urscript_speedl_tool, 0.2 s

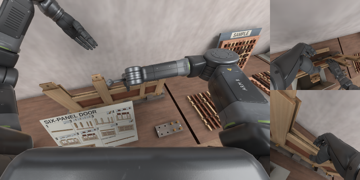R -51 459 348, -1 100 0, -30 -1 95, 40, tips 15 19 124, 21 75 126, 5 74 125, -13 75 122, -27 76 109. L -209 231 445, 68 65 -35, 18 -61 -78, 50, tips 15 -14 125, 21 -79 126, 4 -79 126, -12 -80 122, -27 -82 109. Base. Head 0 55. Camera 669, 0 82 57, 100 0 0

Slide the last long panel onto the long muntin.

speedl(in_tool([0.000, 0.000, 0.000, 0.00, 0.00, 0.00]), a=5) # right
rq_move(149) # right
set_thumb([0.000, 0.005, 0.000]) # right
set_index([0.000, -0.003, -0.005]) # right
set_middle([-0.005, 0.005, 0.000]) # right
set_ring([0.000, 0.000, 0.000]) # right
set_little([0.000, 0.000, 0.000]) # right
speedl(in_tool([0.000, 0.000, 0.000, 0.00, 0.00, 0.00]), a=5) # left
rq_move(122) # left
set_thumb([0.000, 0.000, 0.000]) # left
set_index([0.000, 0.000, 0.000]) # left
set_middle([0.000, 0.000, 0.000]) # left
set_ring([0.000, 0.000, 0.000]) # left
set_little([0.000, 0.000, 0.000]) # left
set_base([0.000, 0.000, 0.00])
set_head([0.00, 0.00])
